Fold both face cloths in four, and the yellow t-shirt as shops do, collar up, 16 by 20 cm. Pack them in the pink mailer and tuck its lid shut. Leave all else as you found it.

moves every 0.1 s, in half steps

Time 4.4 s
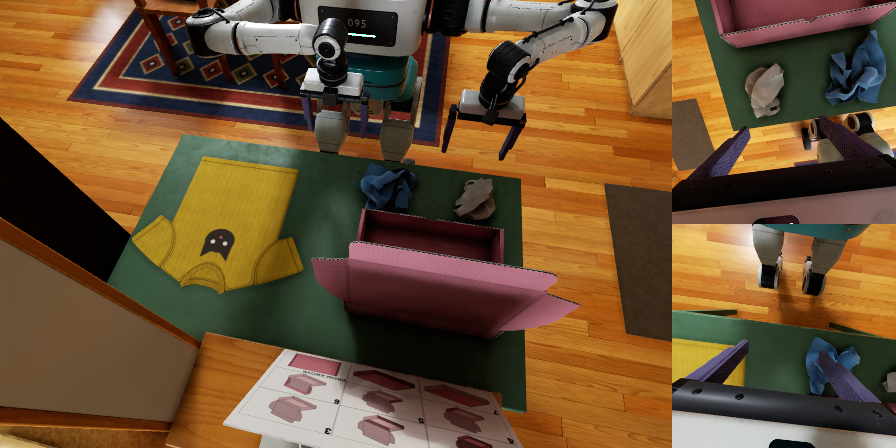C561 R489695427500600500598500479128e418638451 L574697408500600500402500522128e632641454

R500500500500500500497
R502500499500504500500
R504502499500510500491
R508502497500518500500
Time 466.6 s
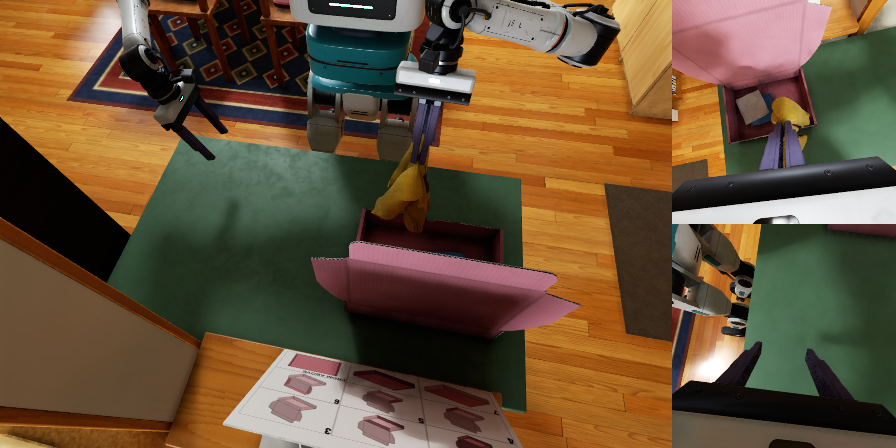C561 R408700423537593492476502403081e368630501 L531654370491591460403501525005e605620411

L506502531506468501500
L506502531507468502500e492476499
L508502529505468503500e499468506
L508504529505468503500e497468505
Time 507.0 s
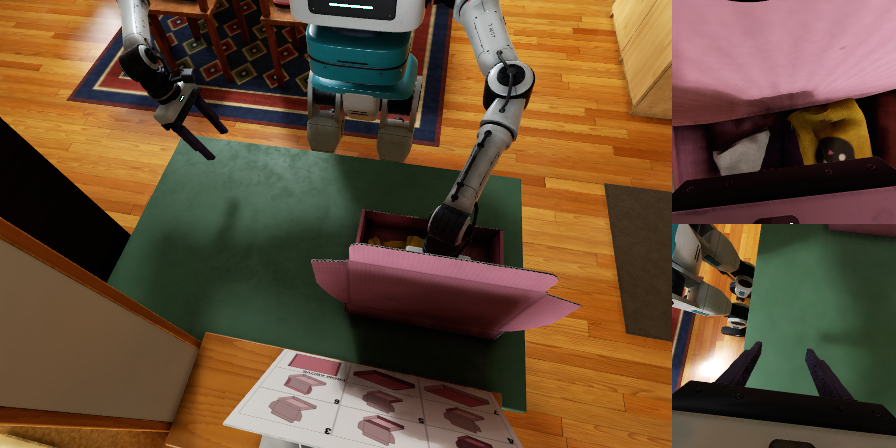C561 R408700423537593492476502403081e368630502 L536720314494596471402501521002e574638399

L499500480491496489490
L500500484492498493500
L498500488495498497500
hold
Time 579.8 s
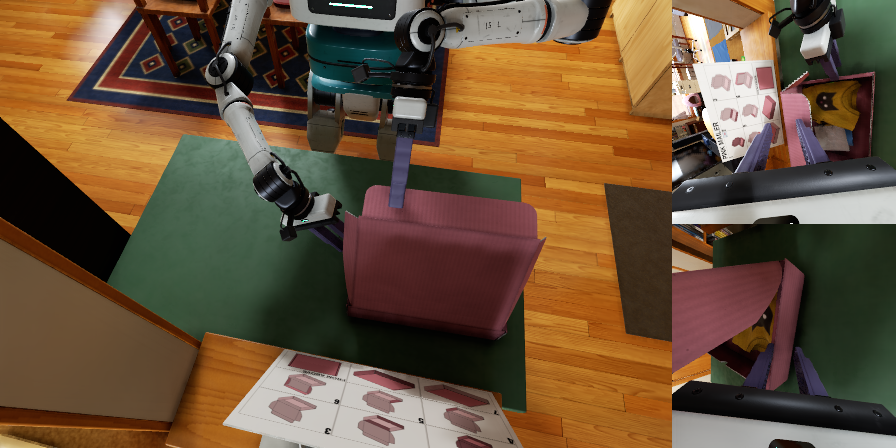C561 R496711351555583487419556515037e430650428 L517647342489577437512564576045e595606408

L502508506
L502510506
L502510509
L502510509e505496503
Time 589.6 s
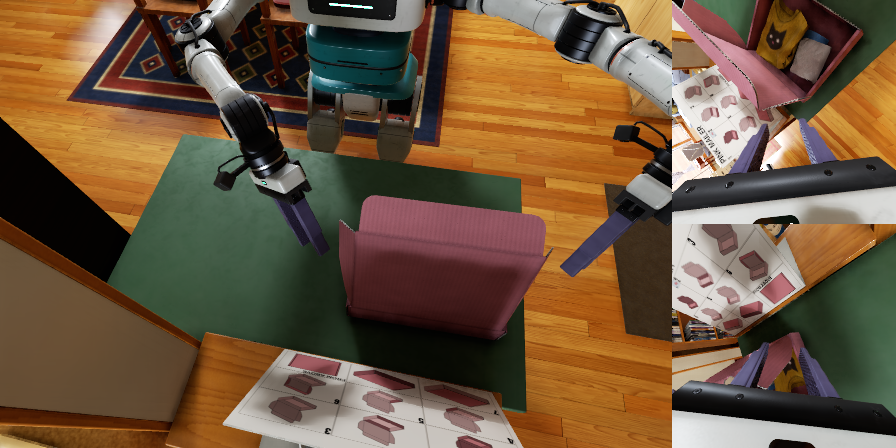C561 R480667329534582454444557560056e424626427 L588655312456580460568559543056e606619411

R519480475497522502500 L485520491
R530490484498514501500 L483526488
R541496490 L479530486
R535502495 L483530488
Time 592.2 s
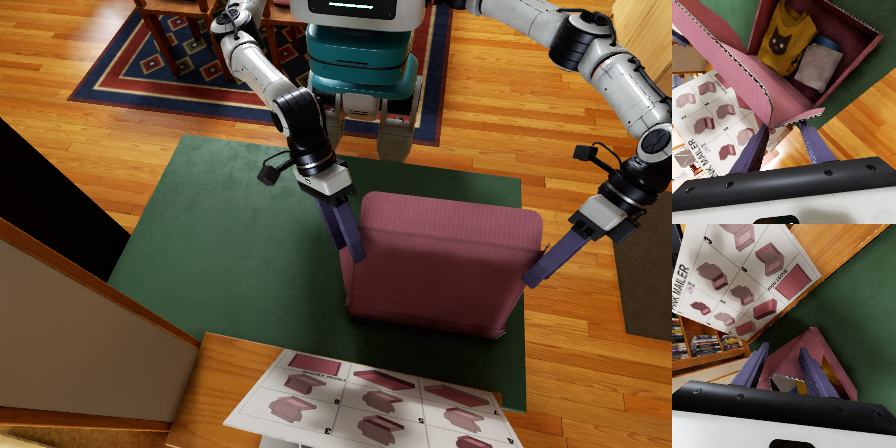C561 R497664325529582450451557566056e443622424 L576664311456582464568557546056e604622410

R517502502503500500500 L483502508502502499500
R514502502503500500500 L486502508
R512500503502500499500 L489502506503500500500
R508500501 L492502503
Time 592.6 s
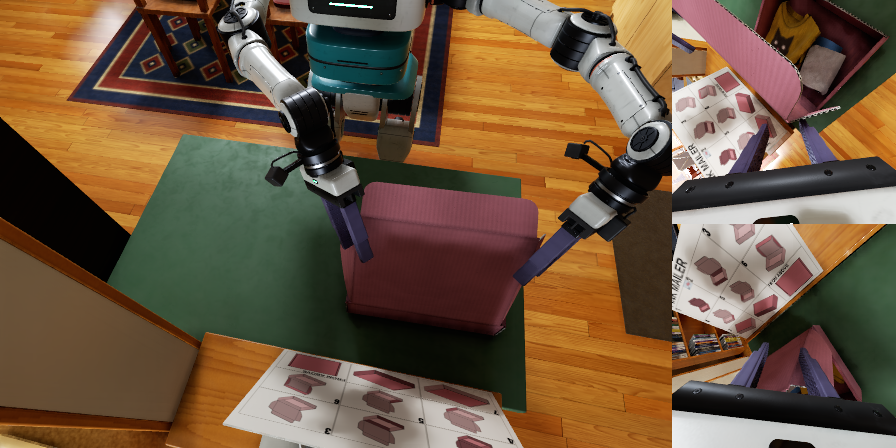C561 R500664325529583452451556567056e446621424 L573664313456583465569556546056e605622410

hold
hold
hold
hold
R492502503 L507500499
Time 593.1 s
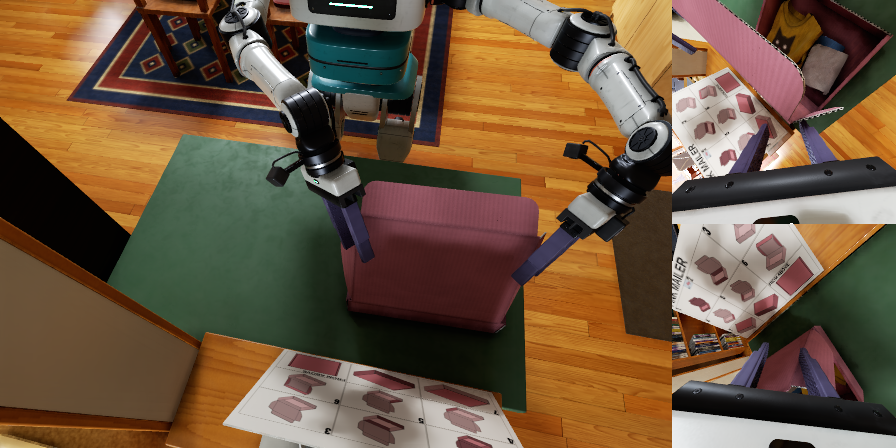C561 R500664325529582452451556567056e447621424 L572664313456583465569556546056e605622410

R484502505 L514502499
R474500506 L523500497
R469500506498498501500 L530500496497500500500
R471502508 L533498497
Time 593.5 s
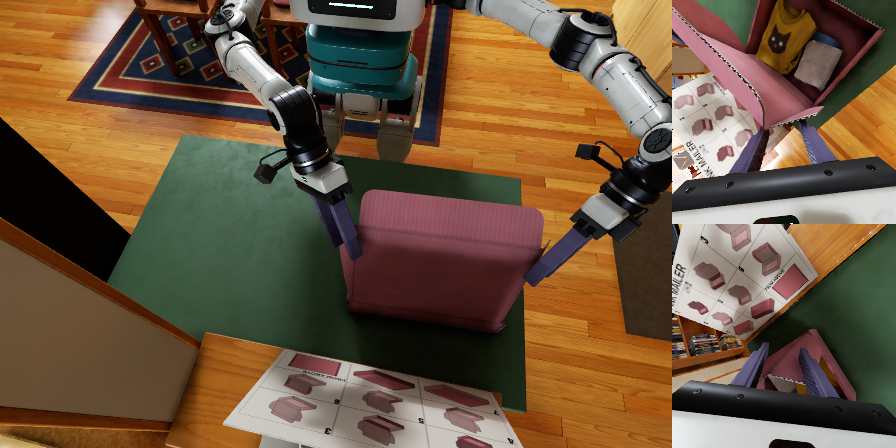C561 R495664326529582451451557566056e440622424 L577664312456582465569557546056e605622410

R473502508497500500500 L536496497497500500500
R478502507 L533488500
R482502509 L532484502498498501500
R487500510 L528482503496498501500
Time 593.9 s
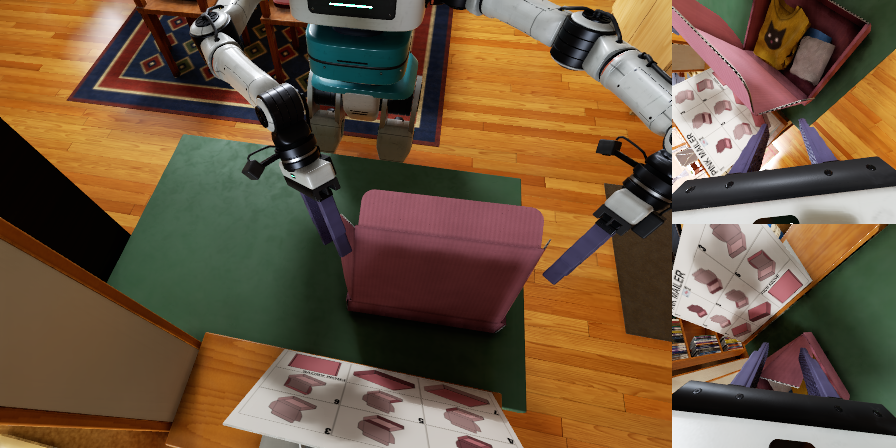C561 R490664328529581450451558565056e432623425 L584662312455582463568558545056e605621410

R491502507498500501500 L526480507
R494502505 L522478511497500500500
R495502504 L522476511496500501500
R498500504 L518476514
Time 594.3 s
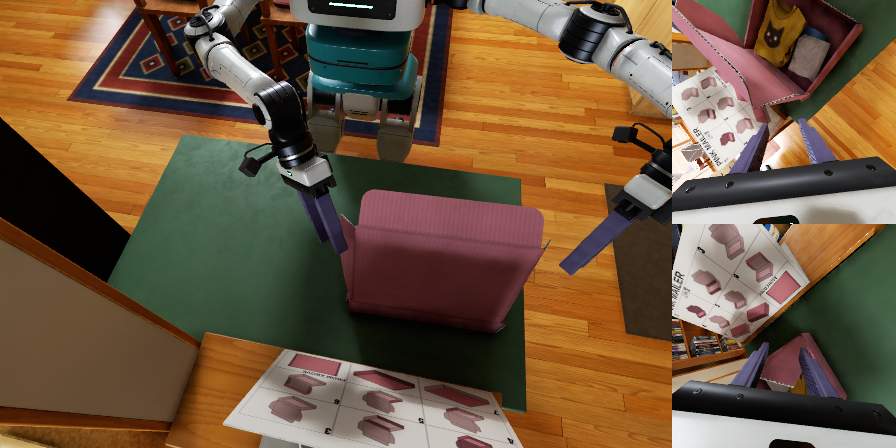C561 R489665330529581449451558565056e429624425 L590657315455580460568559543056e609620413

R498500504 L518474516498500501500
R497500502 L515474516496500501500
R498502501 L511476517
L508482514
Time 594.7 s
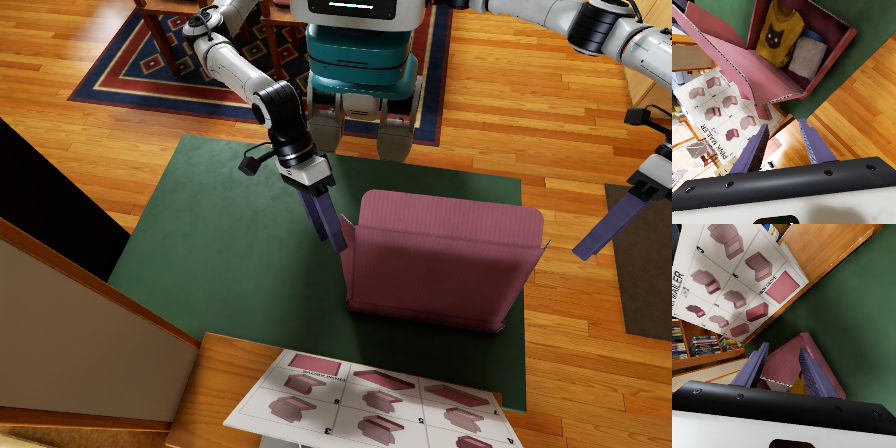C561 R489665330529581449451558565056e428624426 L593651318455579458568561542056e614620417

L503488508
hold
L500498500
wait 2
L502498503501496502500
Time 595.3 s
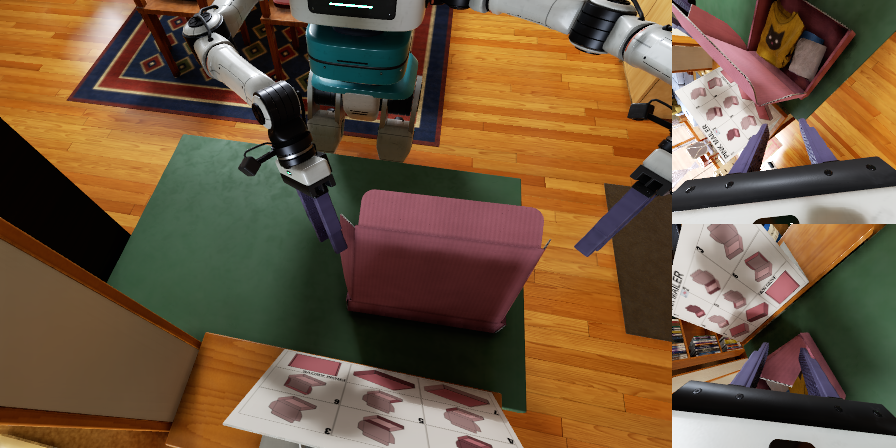C561 R488665330529581449451558565056e428624426 L594650319455579459568561542056e615619418

L508496507502492503497
L512494508504484505500
L514492512507478505500e522492521
L514490514509476505500
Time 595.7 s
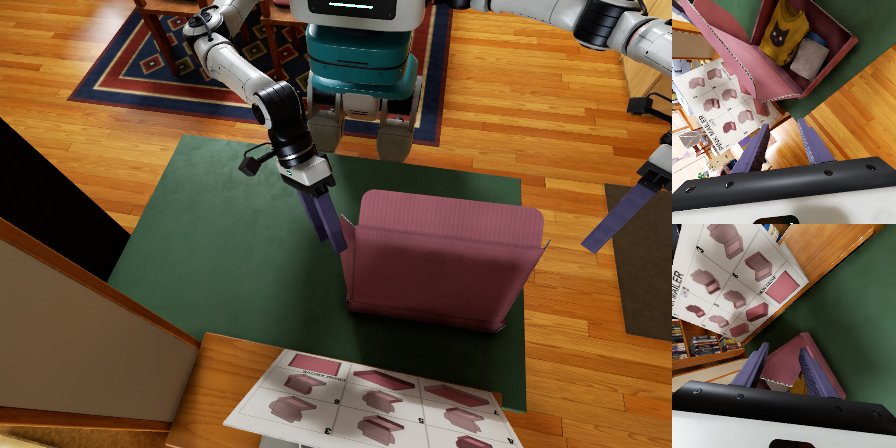C561 R488665330529581449451558565056e428624426 L596649320457579456562561549053e618619421

L514490514509474505497
L513494513508474507500
L513494513508476507500
L510494513509476505500
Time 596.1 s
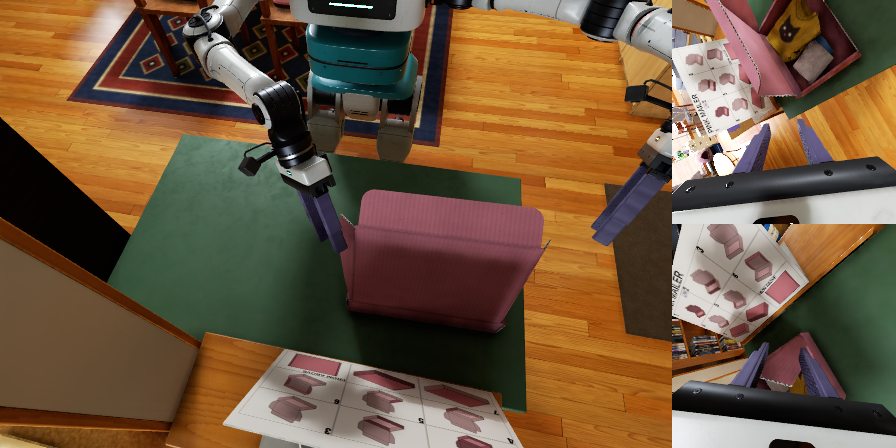C561 R488665330529581449451558565056e428624426 L599647324463580453546560565050e622618426

R498500501 L507496512511476507496
L506496511508476507500
L506496511508474507500
L505496509509474505500
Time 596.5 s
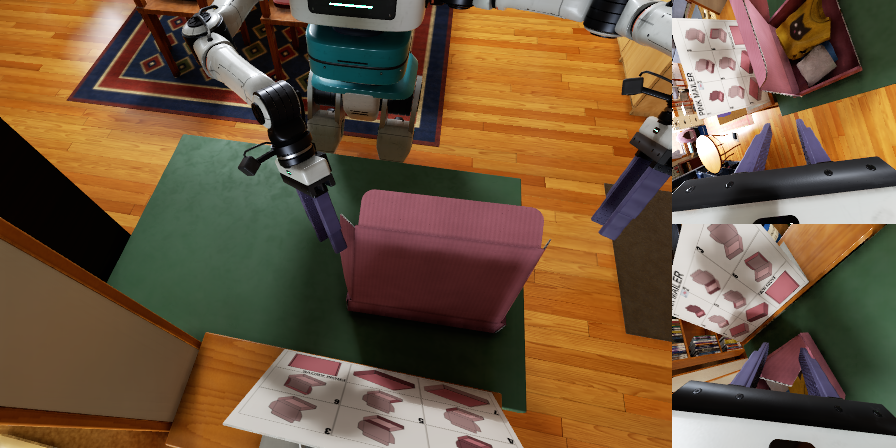C561 R488665330529581449451558565056e427624426 L600646326468581452529557577046e624618428

L505498509509476505496
L503498508508476507500
L503498508508476507500
L501500504509476505500
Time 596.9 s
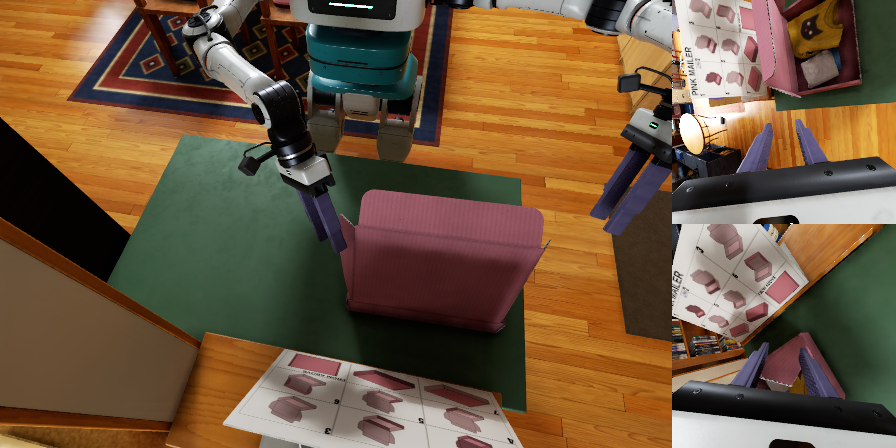C561 R488665330529581449451558565056e427624426 L601645328473583452512553584042e625618429

L500500503509476508497
L497500502507478512500
R500500500500500500503 L498500504506478513500
L495502504505480516500
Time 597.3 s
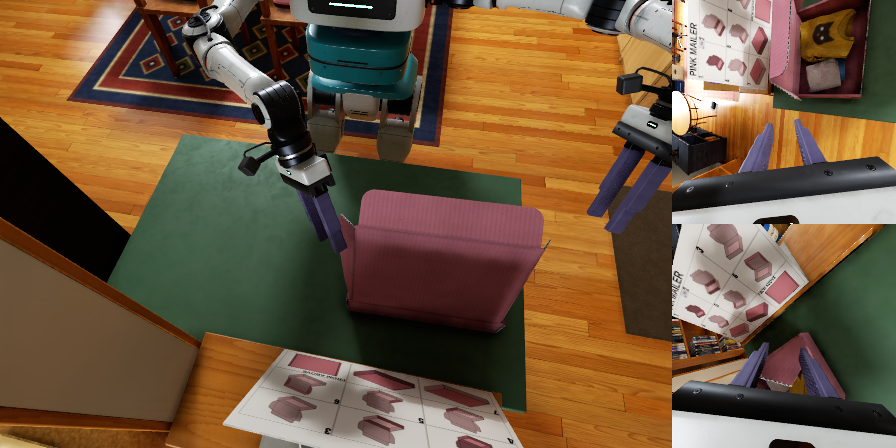C561 R488665330529581449451558565056e427624426 L601646328475584452492548587039e625618430

R500500500500500500505 L491502502504480518497
L488504502504480518500
R500500500500500500506 L487506506505480516500
L485506507505480516500
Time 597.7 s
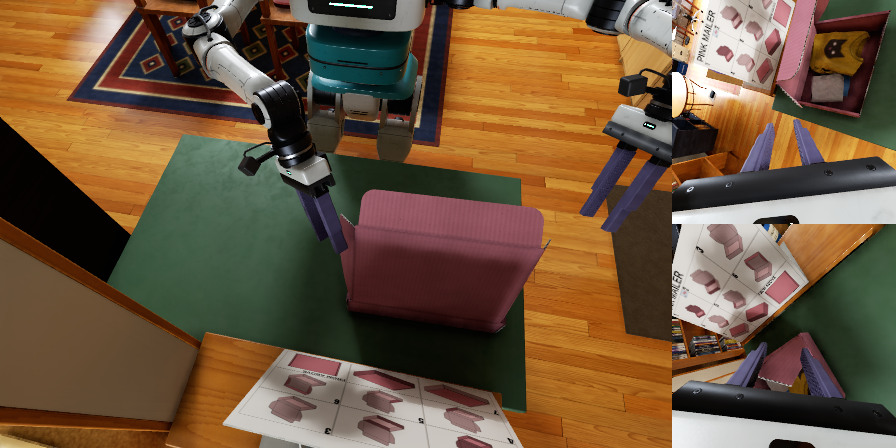C561 R488665330529581449451558565062e427624426 L599646329472582450473543586036e627620431

L484504505504480518497
L482506504505480519500e508500514
R500500500500500500504 L482508504506480518500
L481508505505480516500
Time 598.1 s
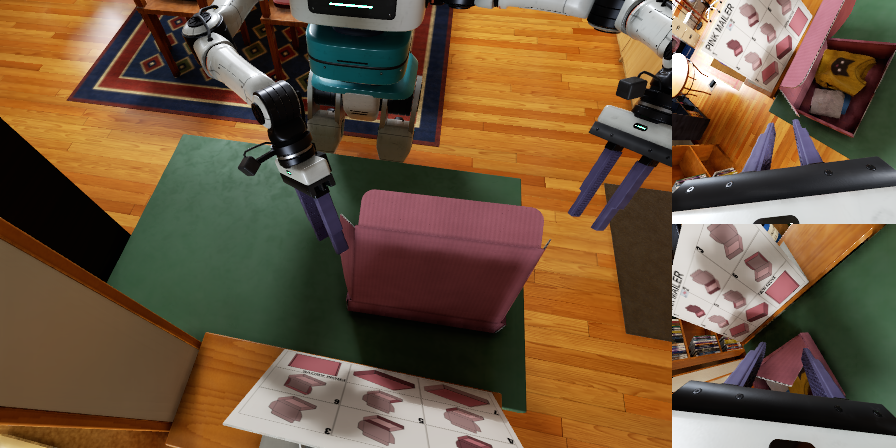C561 R488665330529581449451558565066e427624426 L595648330469580449454535582033e628620434

R500500500 L481512505505480516497
L482512506504480518500
R500500500500500500503 L482512506504480518500
L484510505505480516500
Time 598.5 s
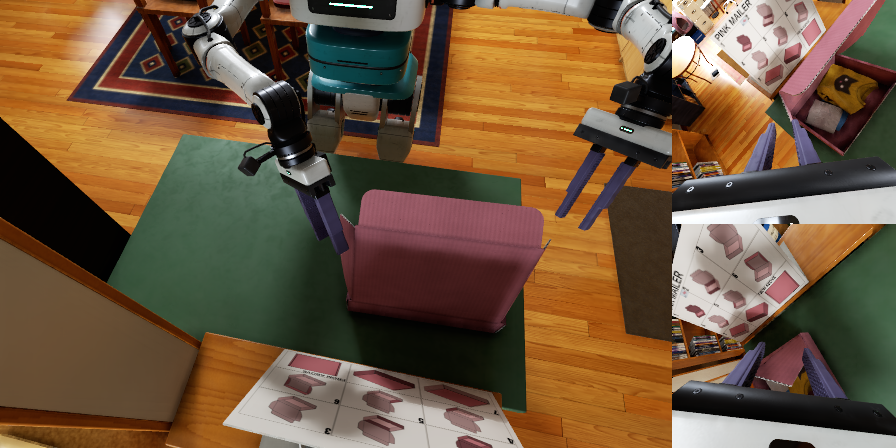C561 R488665330529581449451558565069e427624426 L591650331467577446438525574030e630622437

R500500500500500500505 L484512502505480516500
R502498499502500499500 L486518498506486513500
R502494499503500498508 L487524493502492509497
R502486496505502496500 L484532480501496504500
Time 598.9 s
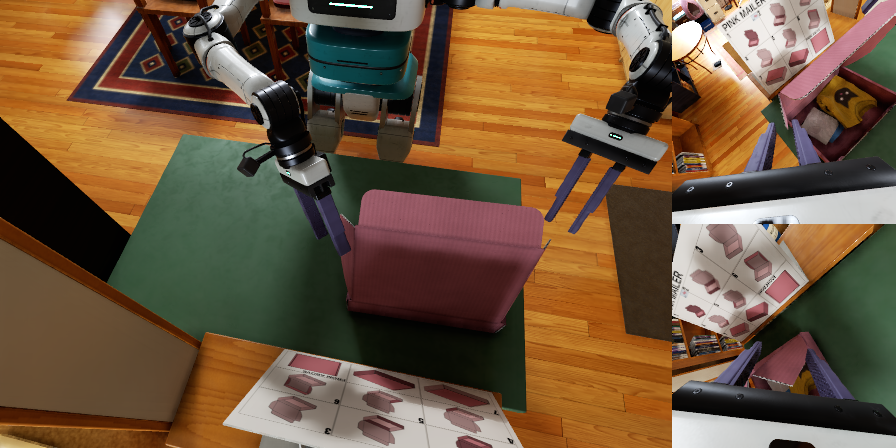C561 R489664330530582450451558566082e428624425 L587654331466576445428516567030e631623438

R502484493506502498500 L481540469501498502495
R505490496504502499500 L478542466
R506496498503502498500 L482542468
R506498498 L484536474
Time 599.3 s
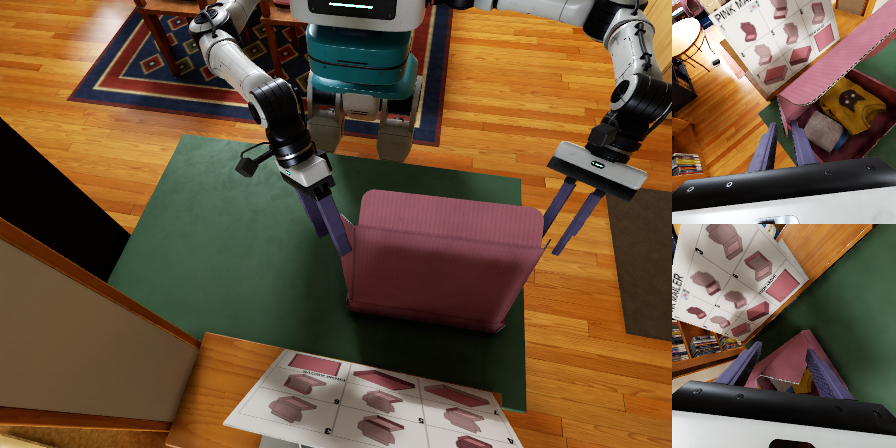C561 R489662329531583453454556568082e432622425 L583663324465576445427515567025e628624432

R506500498503500500503 L485532478499500498497
L489524483
R504500499 L494514489
L496506495
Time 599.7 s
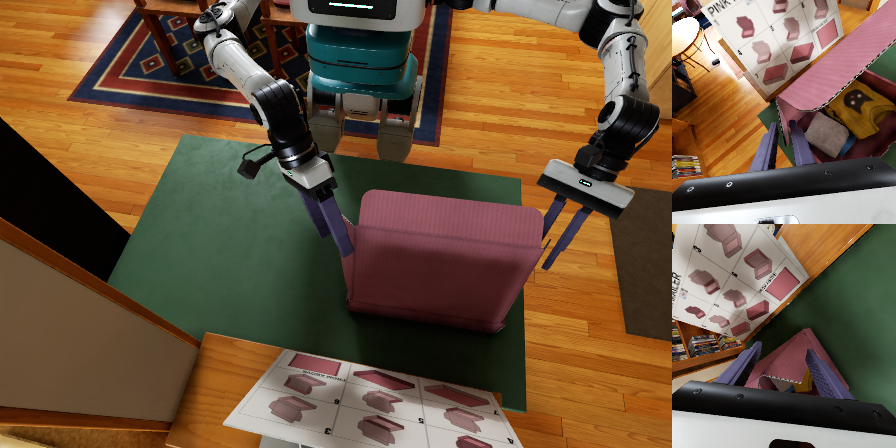C561 R490662329530583454453555569086e434621424 L581668320466576445427516567022e626626429

hold
hold
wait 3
R502500499 L500498500500500500492
R504500499
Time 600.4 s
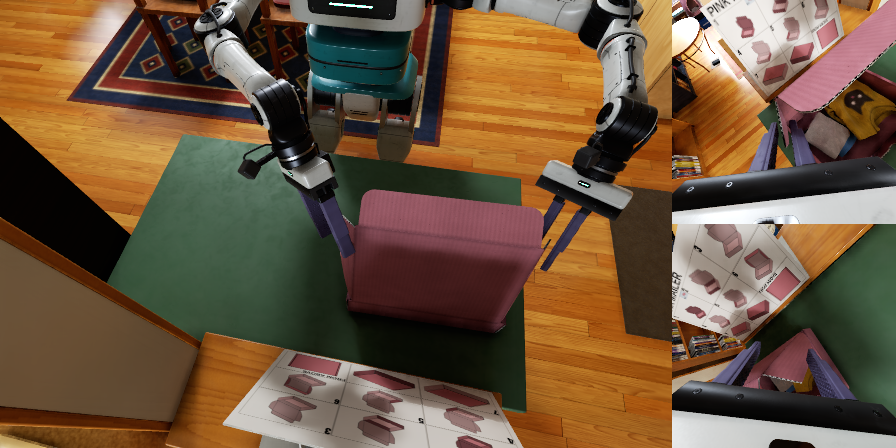C561 R490662329530583454453555569085e435621424 L581668320466576445427516567022e625626429

R507500499 L500500500
R508500497 L500500500500500500494
R508500497
R507500499 L500500500500500500497
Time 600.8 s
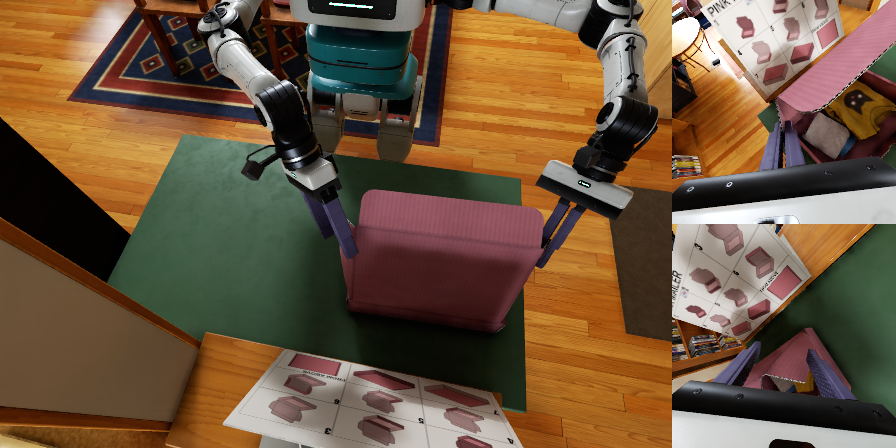C561 R492662328530583454453555569085e437621424 L581668320466576445427516567005e625626429

R506500501
R504500499
hold
R502500499
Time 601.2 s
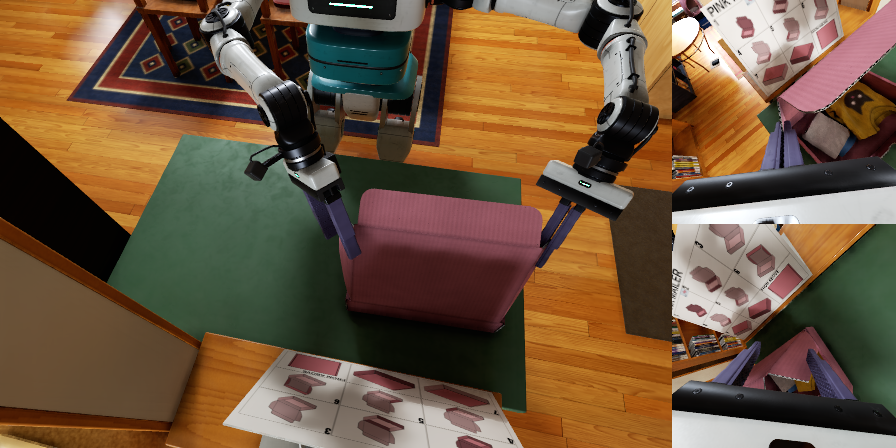C561 R493662328530583454453555569085e438621424 L581668320465576445427516567002e625626429

hold
hold
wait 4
L500500500498496501500
R501500502 L498500501500492503500
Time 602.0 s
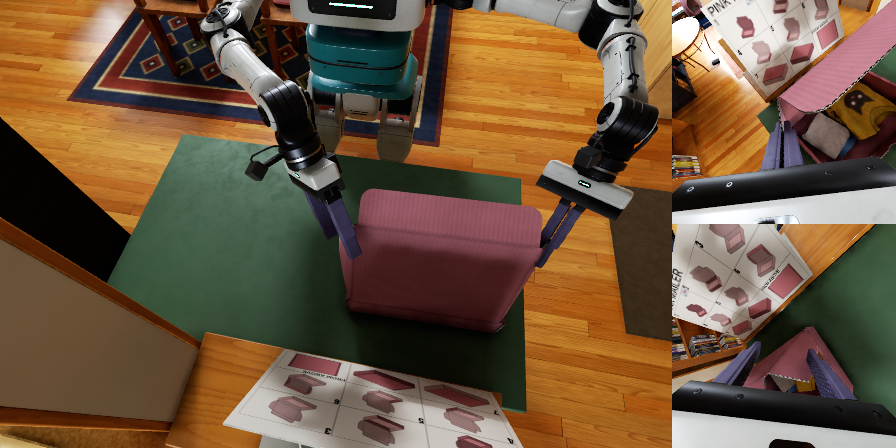C561 R493662328530583454453555569085e438621424 L581668320466576444426515566002e626626429

R503500500 L498500501501486504500
R504500499 L498500501499482506500
R507500499 L497502502499480506500e506490511
R510500503 L495500504499480506500
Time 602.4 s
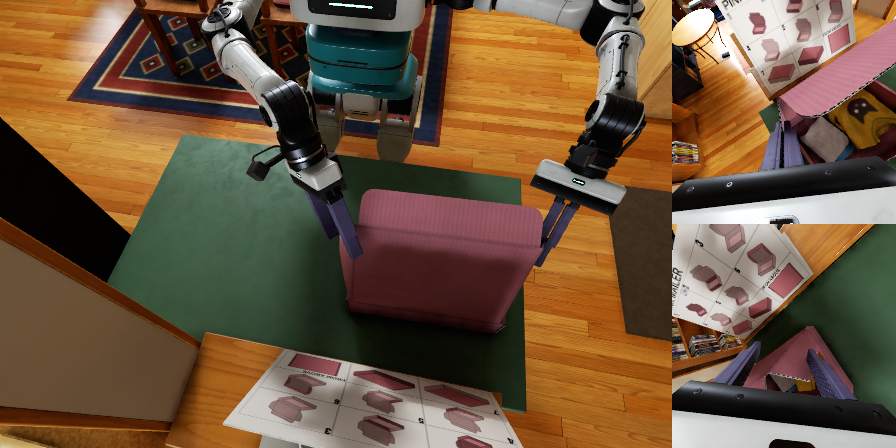C561 R494662328530583454453555569085e439621424 L580669321470575440418512556002e627625431

R510500503 L495500504502480506500
R508500501 L494500502502480506500
R507500502 L494500502501478507500
R507502502 L494502502499478506500
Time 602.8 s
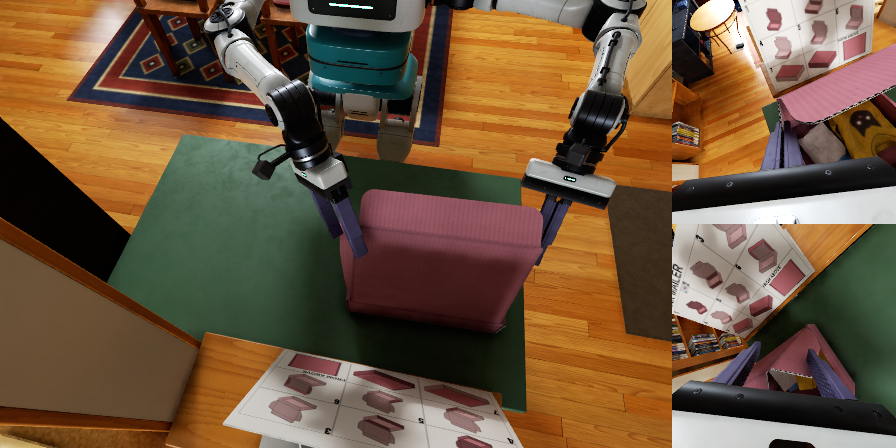C561 R496662329530583454453555569085e440621424 L579669321477574437410508542002e627624431

R507502502 L494500502501480504500
R508502504 L494500502502480506500
R508500504 L494500502502480506500
R508500501 L494500502501480504500
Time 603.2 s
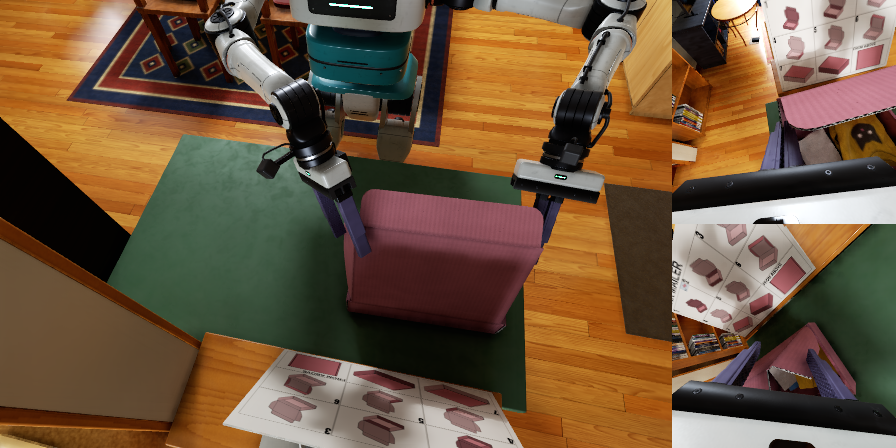C561 R498662329530583454453555569085e440621424 L578669322484573434404503527002e627624431

R510500500 L494500502501480504500
R511502501 L494500502502480506500
R511502501 L493500501502480506500
R511500501 L493500501501482504500
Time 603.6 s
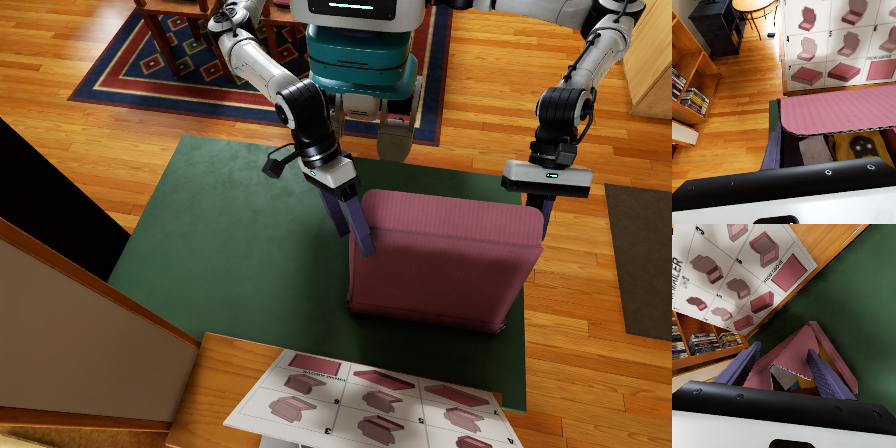C561 R500663329530583454453555569085e442621424 L577669322491573433401499512002e625624429

R513500500 L494500502500486503500
R512500498 L496500501501492502500
R509500498
R507500499 L498502501500500500500
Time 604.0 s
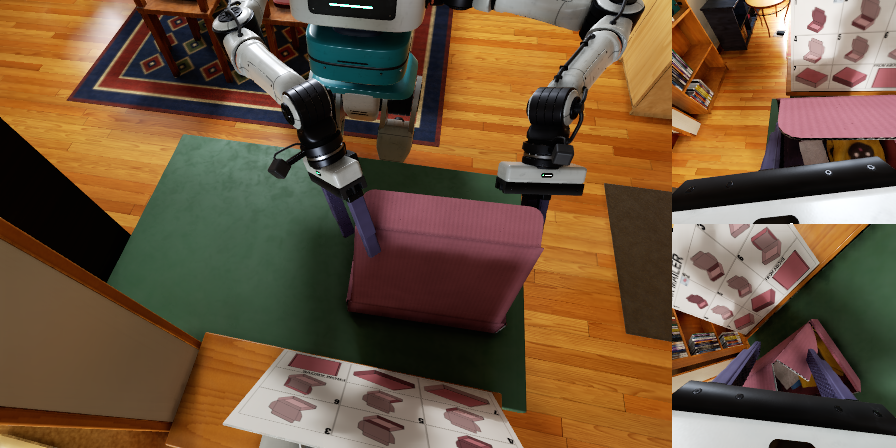C561 R502663329530583454453555569085e444621424 L576669322495574433400497504002e624624428

R504500499
hold
hold
hold
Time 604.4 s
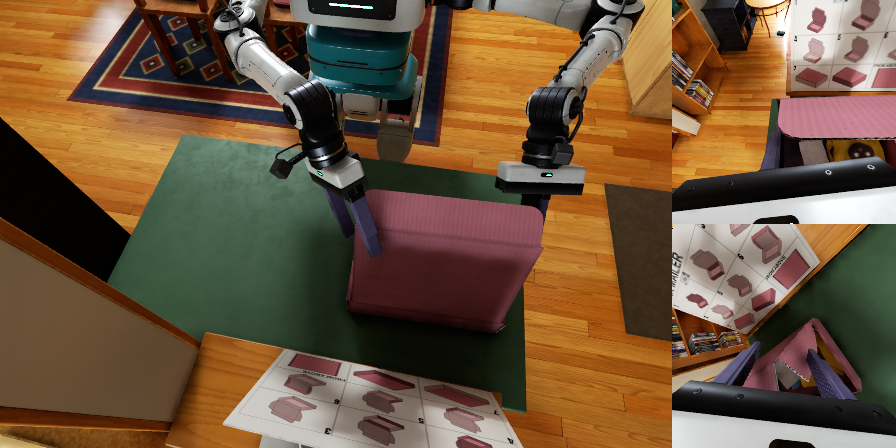C561 R502663329530583454453555569086e445621424 L576669322495573432400497504002e625624428

R507500499 L498502501500500500500
R510500500 L499504506497500500500
R509502505499500498500 L500508510491500502500
R506506513496500498500 L502510516488500502500
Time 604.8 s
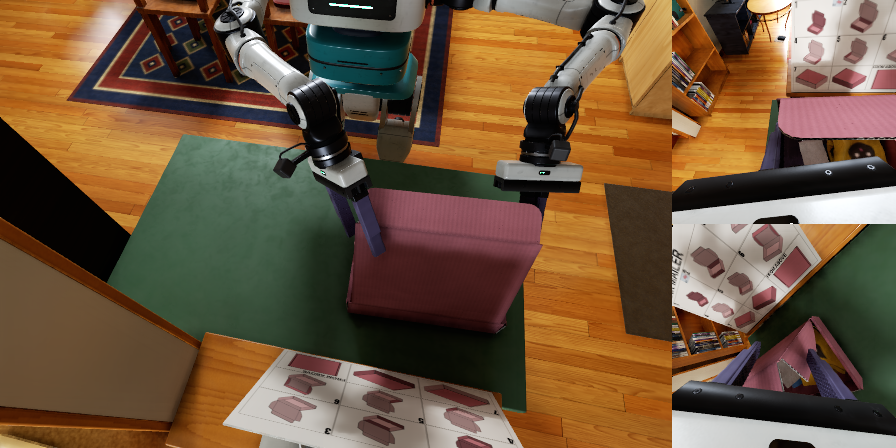C561 R504663330530583453453556569086e445621424 L576670324495570429400496504002e626624430

R505510519494502499500 L502512519487500503500
R505512522 L501512520487500503500
R503512520497500500500 L502512519488500502500
R505512519496500501500 L502512519488502502500
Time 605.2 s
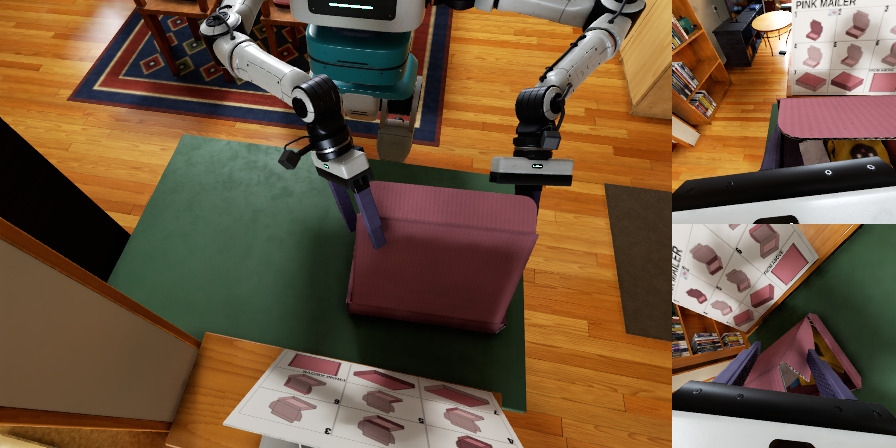C561 R504666334530581450453558567086e437623424 L577672328494562422400495504002e630627436

R504514518496500498500 L504514518487502503500
R504514518496498498500 L502514519487500503500
R504514518497500500500 L501514517487500503500
R504514518496500501500 L501514517488500502500
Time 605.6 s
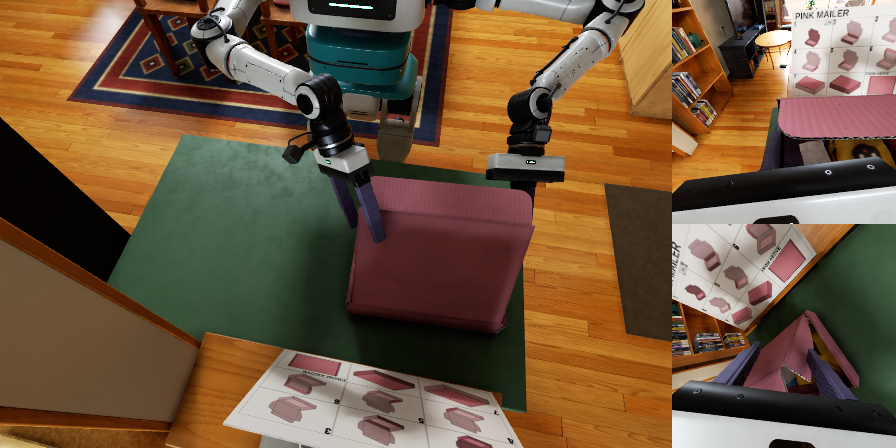C561 R505669338529580447453560565086e431625425 L578675331493553415400494505002e633629442

R505514516 L502516516487500503500
R502516516497500500500 L501516514487500503500
R504516515497500500500 L501516514487500503500
R504516515496500501500 L501516514488500502500
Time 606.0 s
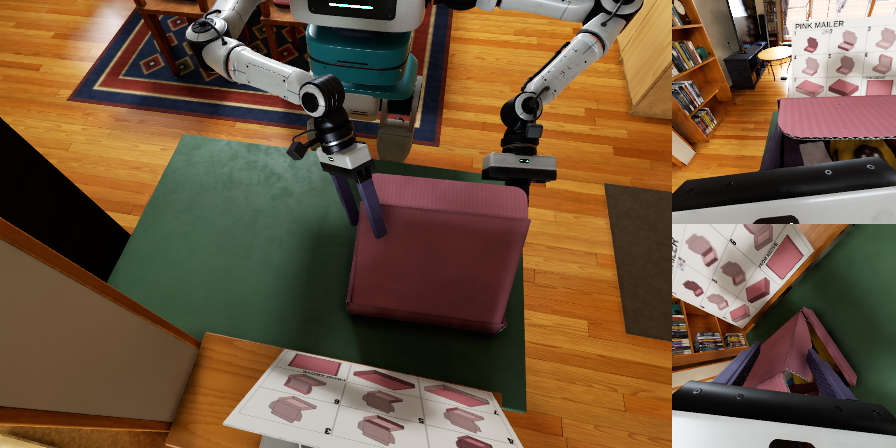C561 R506672342529578445453562563086e428626425 L578678335492543410400493505002e635631446

R504514515 L501516514488502502500
R503514513497500500500 L500514513491502502500
R502510509 L500512510494500502500
R501506504499500498500 L499508506497500502500
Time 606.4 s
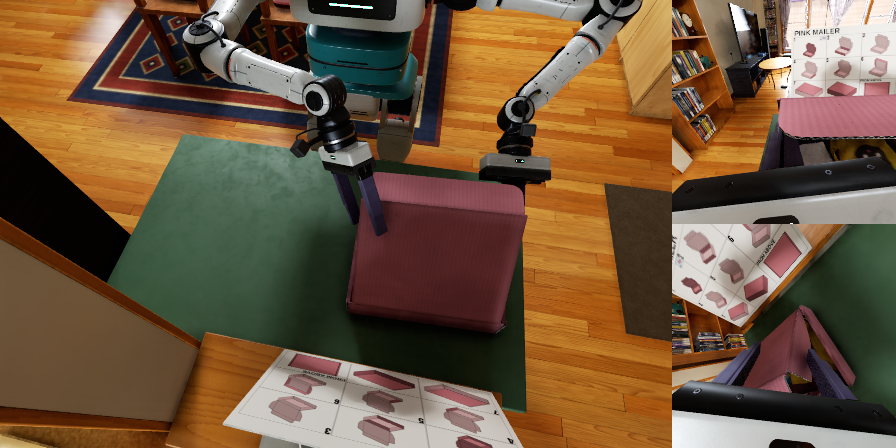C561 R506675344529577443452563561086e426628426 L578681337491536407401492506002e636632448

hold
hold
R501504502497500500497 L498506504498502501500
R502506506496500501495 L501510507496502501500
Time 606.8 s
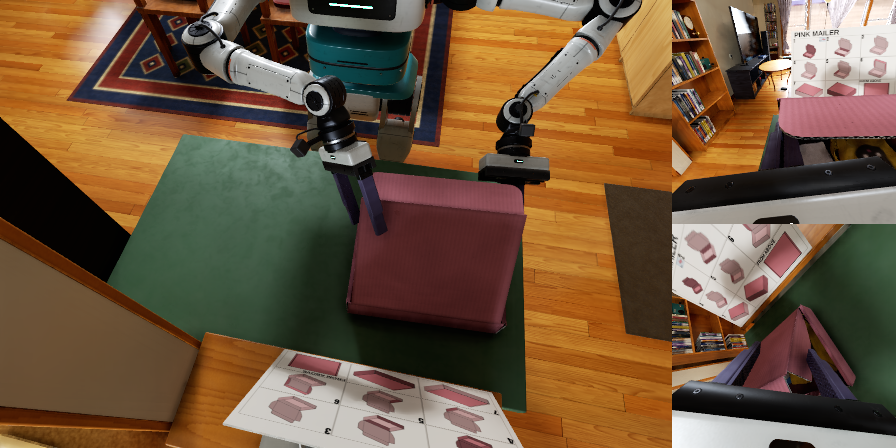C561 R506675344529576442452564561086e425628426 L578681337491534406401492507002e636632448

R500512510491500502500 L502514509493500501500
R500514513488500502500 L502516512491500502500
R501516514486500501496 L502520512490502503500
R501518514487500503492 L502520512490502503500
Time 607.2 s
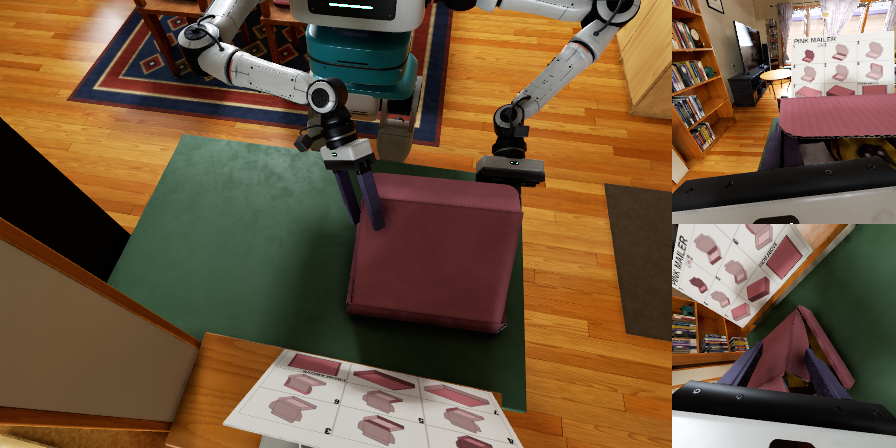C561 R506679347527571435451568554073e422630427 L579684340490526404401492508002e636633449

R501518514488500502500 L502520512490502503500
R503518513488500502496 L500520510491502502500
R500520513487500503500 L502520509491502502500
R500518513486500501496 L502520509491502502500
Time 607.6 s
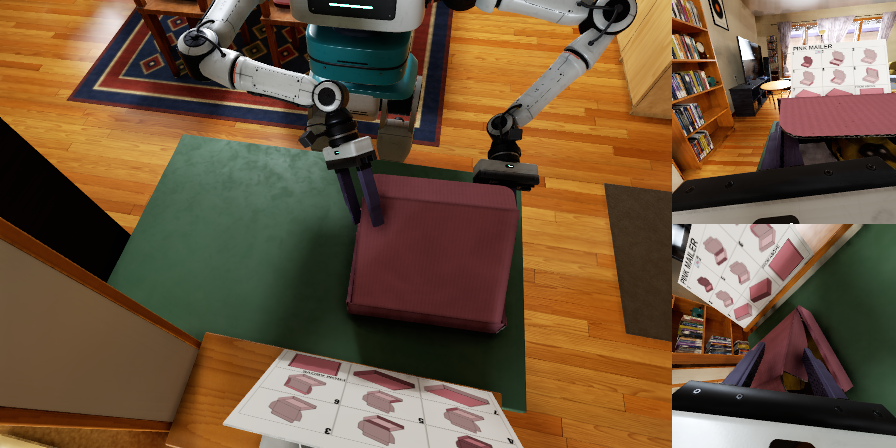C561 R506682350526566430450572549070e420634428 L579688341490517402401491509002e635635447

R500520513488500502500 L502520509491502502500
R502520512488500502497e495516504 L500520510491502502500
R500520510488500502500 L502520509490502500500
R500520510486498501500 L501520507490502500500
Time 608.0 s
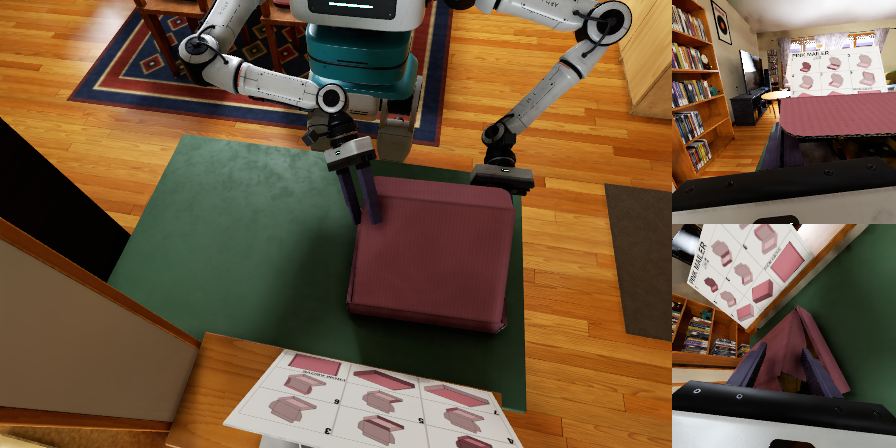C561 R506687353525558423449576541063e418638429 L580692343489507401401492511002e634638444

R502520509488498502500 L499520506490502500500
R501518507490500500497 L499518506491502502500
R502512506493500501500 L500512503496502501500
R502506503496500501500 L500508503497502500500
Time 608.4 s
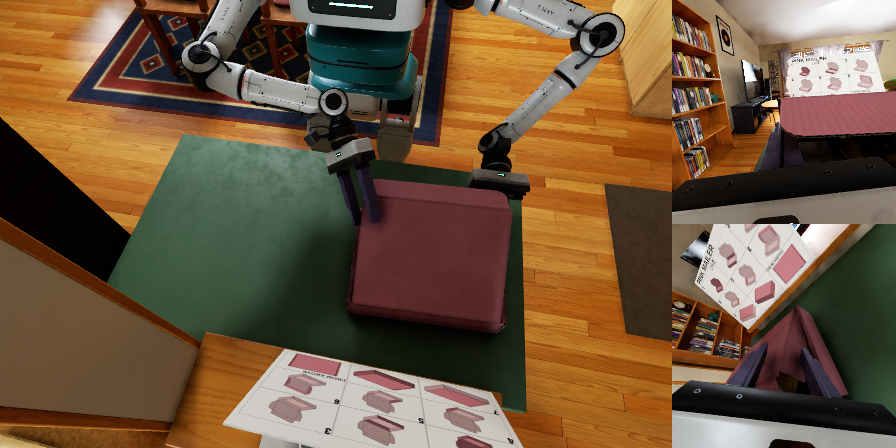C561 R506690355525553419448578535060e418643430 L580695344488499401401492512002e632642441

R501504502497500500500
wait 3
R502500499
L500502500502502499500
R500500500500500500497 L500502500502504496500
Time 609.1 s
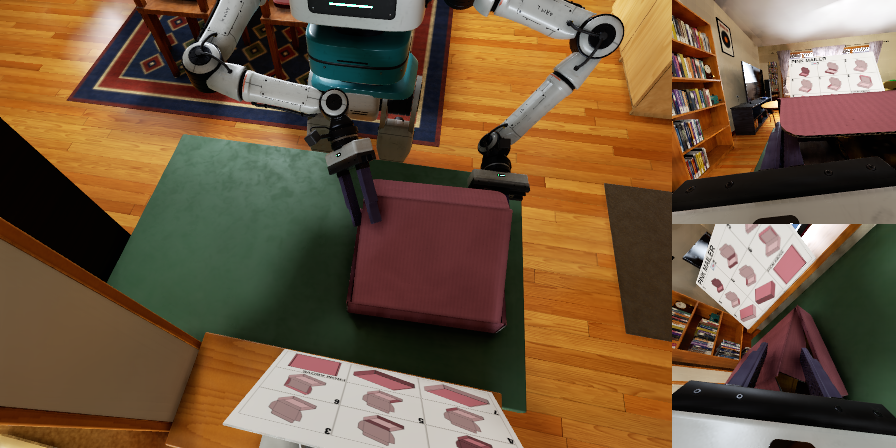C561 R506690355525552419448578534060e418644430 L580695345488499401401493512002e631642441

R497500500 L502502499502504496500
R496502501 L502502499502504496500
hold
R497502500 L500502500503502498500
